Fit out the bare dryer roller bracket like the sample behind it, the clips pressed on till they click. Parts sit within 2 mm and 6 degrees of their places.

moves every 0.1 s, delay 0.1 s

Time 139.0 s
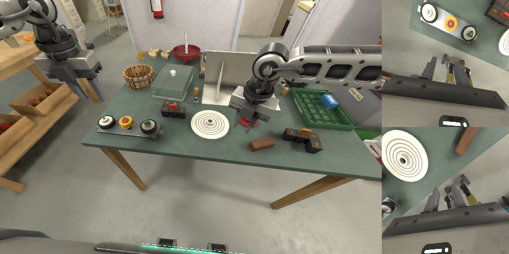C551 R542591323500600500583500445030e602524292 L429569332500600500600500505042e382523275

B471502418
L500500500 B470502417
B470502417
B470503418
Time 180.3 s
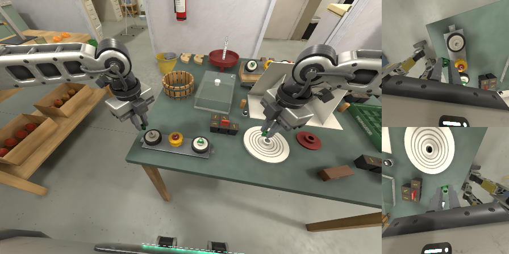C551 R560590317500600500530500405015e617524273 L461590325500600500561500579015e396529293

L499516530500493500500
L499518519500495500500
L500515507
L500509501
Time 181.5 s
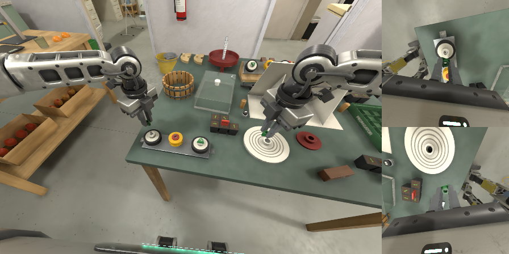C551 R560590317500600500530500405015e617524273 L461597335500600500555500584015e400533296

L500527499
L500524500
L500518500
L500512500
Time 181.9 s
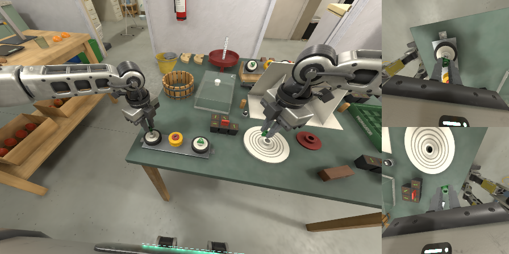C551 R560590317500600500530500405015e617524273 L461607335500600500554500584015e401537297

L500510500
L500510500
L500511500
L500511500
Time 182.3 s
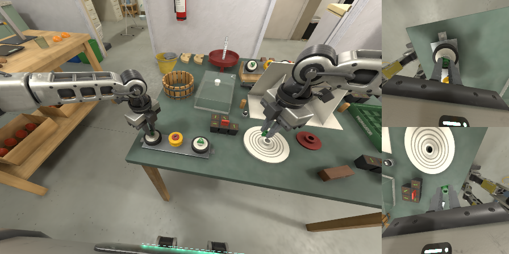C551 R560590317500600500530500405015e617524273 L461612335500600500554500584015e402539297

L500513499
L500517499
hold
L500516499
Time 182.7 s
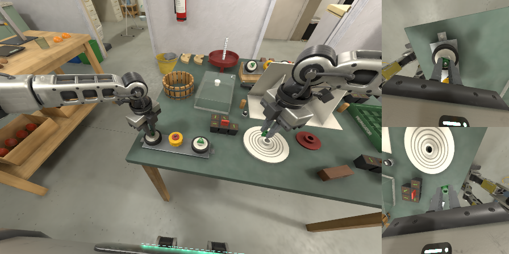C550 R560590317500600500530500405015e617525274 L461614335500600501554500584016e402540298

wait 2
L500511500
L500506500
L500502500
L500498500
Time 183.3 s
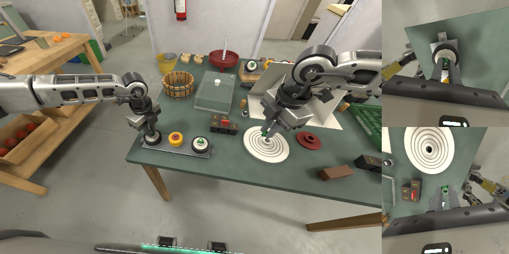C550 R560590317500600500530500405015e617525274 L461613335500600500554500584015e402540297

hold
hold
hold
hold
hold
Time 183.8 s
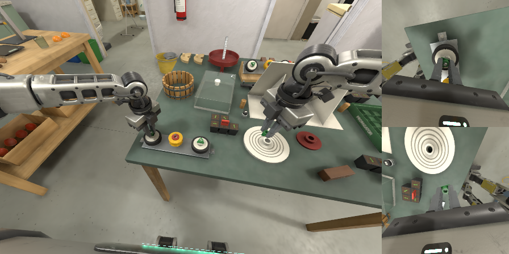C551 R560589317500600500530500405015e617524273 L461613335500600500554500584015e402540297

R487499502 L500498500500500500516
R473497505
R459498507
R450500509 L500498499
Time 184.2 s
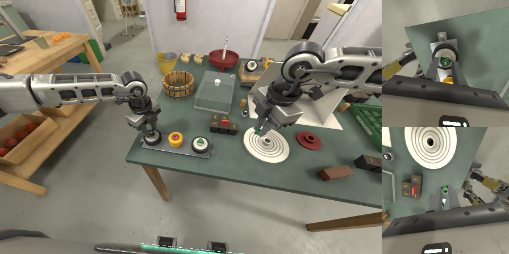C551 R552589319500600500530500405015e613524278 L461613335500600500554500584031e402540297

R446500510500501500500 L499488499e498491500
R446500510 L495477500
R447500509e456498528 L484470499
R447500509e455498524 L471469498
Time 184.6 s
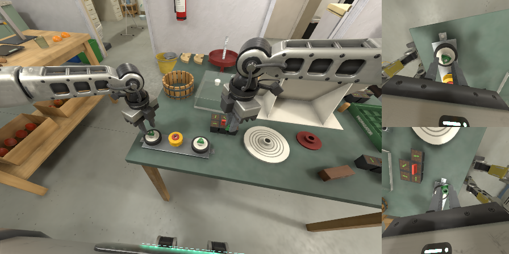C551 R529589323500600500529500404015e597524292 L459606335500600500554500584031e401537296

R447500510e452500521 L460475499
R446500510500501500500 L455483498
R446500510 L452487498
R447501509 L452487498
